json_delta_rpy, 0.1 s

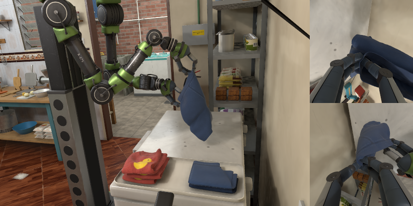R 579 13 374, 37 29 -88, -92 -1 -39, 0, tips 0 -9 145, 12 6 147, -12 4 147. L 526 32 207, 72 -21 -67, 68 -1 73, 0, tips 0 5 147, 12 -6 147, -12 -6 148. Base. Camera 791 -1122 598, -32 90 -30, 95 31 -9

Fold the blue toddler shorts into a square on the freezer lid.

{"right": {"position": {"x": -0.3, "y": -0.1, "z": 9.6}}, "left": {"position": {"x": 0.1, "y": -0.1, "z": 9.8}}}
